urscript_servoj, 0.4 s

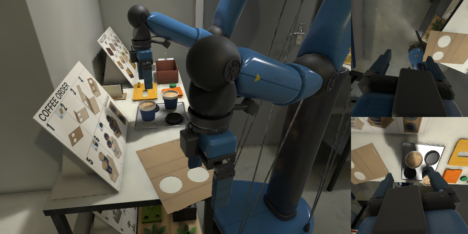R joints -4 18 98 0 -115 4, 526 -186 1053, 0 0 -100, 0 -100 0, 94. L joints 17 21 92 0 -113 -17, 531 350 1055, 0 0 -100, 0 -100 0, 94. Torso joints 845. Base. Camera 682 632 1381, -27 -82 -51, -94 33 -3
servoj([-0.0707, 0.3055, 1.7052, -0.0003, -2.0090, 0.0708]) # right
rq_move(0) # right
servoj([0.2922, 0.3721, 1.6084, 0.0001, -1.9809, -0.2922]) # left
rq_move(0) # left
set_torso([0.845])
set_base([0.000, 0.000, 0.0000])

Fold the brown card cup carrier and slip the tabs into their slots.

servoj([-0.0942, 0.2474, 1.7628, 0.0021, -1.9624, 0.0865]) # right
rq_move(109) # right
servoj([0.2797, 0.3377, 1.6433, -0.0011, -1.9712, -0.2714]) # left
rq_move(109) # left
set_base([0.000, 0.000, 0.0002])
